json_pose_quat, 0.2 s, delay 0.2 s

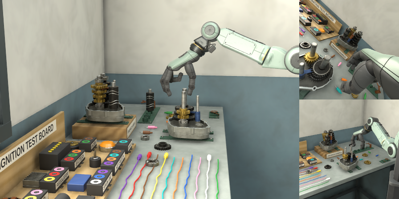R 532 410 145, 0 0 -100, 50 87 0, 60, tips 20 17 149, 31 96 150, 8 96 150, -14 48 80. Base. Camera -805 1357 457, 84 -51 -21, -52 -85 0
{"arm": {"position": [0.532, 0.410, 0.145], "rotation": [0.001, 0.258, 0.966, -0.001], "gripper": 0.060, "thumb": [0.020, 0.017, 0.149], "index": [0.031, 0.096, 0.150], "middle": [0.008, 0.096, 0.150], "ring": [-0.014, 0.048, 0.080]}, "base": [0.000, 0.000, 0.000]}

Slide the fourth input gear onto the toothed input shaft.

{"arm": {"position": [0.608, 0.376, 0.091], "rotation": [0.001, 0.273, 0.962, 0.001], "thumb": [0.020, 0.017, 0.148]}}
